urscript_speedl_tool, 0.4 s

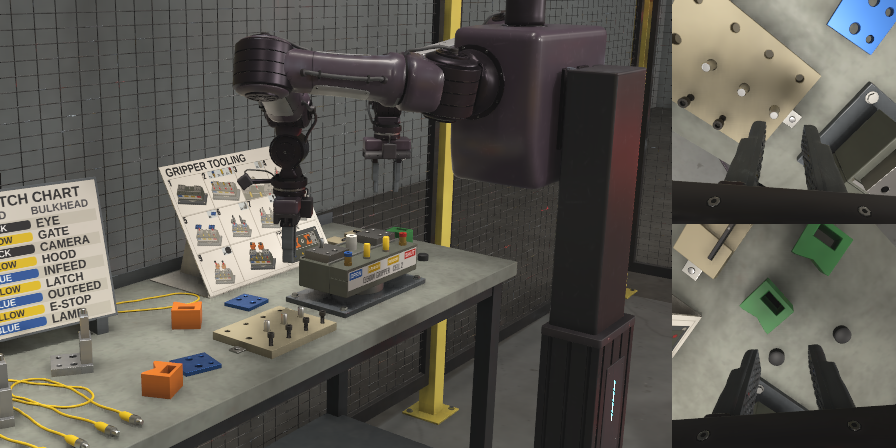R 128 496 2250, 0 100 0, 99 0 12, 38. L -84 527 1773, 0 100 0, 9 0 100, 29. Base. Camera 657, 0 25 97, 100 -1 0

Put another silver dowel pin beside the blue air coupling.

speedl(in_tool([-0.001, -0.001, 0.000, 0.00, 0.00, 0.00]), a=5) # right
rq_move(166) # right
speedl(in_tool([0.060, -0.186, 0.089, 0.01, -0.01, -0.44]), a=5) # left
rq_move(189) # left
set_base([0.000, 0.000, 0.000])
